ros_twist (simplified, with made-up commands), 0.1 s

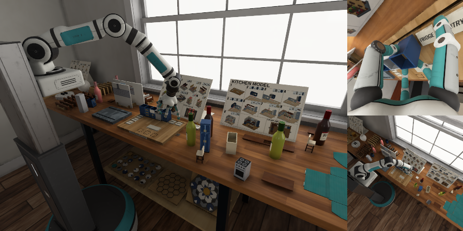R 538 -317 83, 3 37 -93, -100 2 -3, 48, tips 0 -33 147, 89 -29 145, 19 25 146, -19 26 146, -99 -32 140. Base. Camera -323 -1030 614, 71 54 -45, 58 -81 -6

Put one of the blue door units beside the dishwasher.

twist: {linear: {x: 0.010, y: -0.002, z: -0.022}, angular: {x: 0.00, y: 0.00, z: 0.00}}
gripper: {position: 0.033}
thumb: {thumb_x: 0.000, thumb_y: 0.000, thumb_z: 0.000}
index: {index_x: 0.000, index_y: 0.000, index_z: 0.000}
middle: {middle_x: 0.000, middle_y: 0.000, middle_z: 0.000}
ring: {ring_x: 0.000, ring_y: 0.000, ring_z: 0.000}
little: {little_x: 0.000, little_y: 0.000, little_z: 0.000}
cmd_vel: {linear: {x: 0.000, y: 0.000}, angular: {z: 0.00}}
